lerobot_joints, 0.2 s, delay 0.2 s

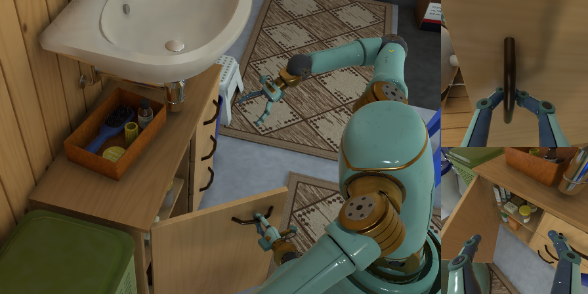R joints 131 101 -119 135 91 -34 77, 412 -224 319, 59 54 -61, 68 -73 0, 80, tips 0 -46 96, 0 45 97. L joints 71 40 -126 123 -69 -62 112, 331 -8 169, 69 -71 -13, -9 10 -99, 0, tips 0 -1 92, 0 -3 96. Torso joints 23. Camera 283 780 1214, 13 -68 -72, -96 -26 7
{"right_j1.pos": 130.8, "right_j2.pos": 100.6, "right_j3.pos": -118.5, "right_j4.pos": 134.7, "right_j5.pos": 91.3, "right_j6.pos": -33.7, "right_j7.pos": 76.6, "right_grip.pos": 96, "right_thumb_x.pos": 0.0, "right_thumb_y.pos": -45.8, "right_thumb_z.pos": 96.4, "right_index_x.pos": 0.0, "right_index_y.pos": 45.1, "right_index_z.pos": 96.8, "left_j1.pos": 71.3, "left_j2.pos": 40.4, "left_j3.pos": -125.6, "left_j4.pos": 122.6, "left_j5.pos": -69.5, "left_j6.pos": -62.2, "left_j7.pos": 112.2, "left_grip.pos": 0, "left_thumb_x.pos": 0.0, "left_thumb_y.pos": -1.1, "left_thumb_z.pos": 91.7, "left_index_x.pos": 0.0, "left_index_y.pos": -3.0, "left_index_z.pos": 95.6, "t1.pos": 23.1}

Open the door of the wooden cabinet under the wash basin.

{"right_j1.pos": 120.8, "right_j2.pos": 77.6, "right_j3.pos": -123.5, "right_j4.pos": 125.8, "right_j5.pos": 58.2, "right_j6.pos": -27.1, "right_j7.pos": 112.5, "right_grip.pos": 97, "right_thumb_x.pos": 0.0, "right_thumb_y.pos": -45.9, "right_thumb_z.pos": 96.0, "right_index_x.pos": 0.0, "right_index_y.pos": 45.3, "right_index_z.pos": 96.7, "left_j1.pos": 69.4, "left_j2.pos": 44.8, "left_j3.pos": -124.2, "left_j4.pos": 123.8, "left_j5.pos": -73.7, "left_j6.pos": -58.0, "left_j7.pos": 113.3, "left_grip.pos": 0, "left_thumb_x.pos": 0.0, "left_thumb_y.pos": -15.6, "left_thumb_z.pos": 78.7, "left_index_x.pos": 0.0, "left_index_y.pos": 26.0, "left_index_z.pos": 66.6, "t1.pos": 22.6}
